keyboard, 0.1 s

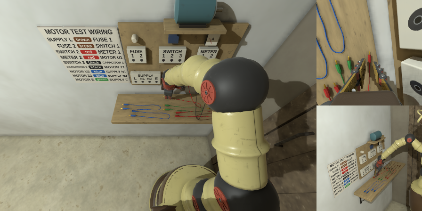R 76 687 590, 6 93 37, 17 -37 91, 25. Base. Camera 742, 0 81 59, 100 0 0

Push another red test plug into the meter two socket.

> d1 f3 w2
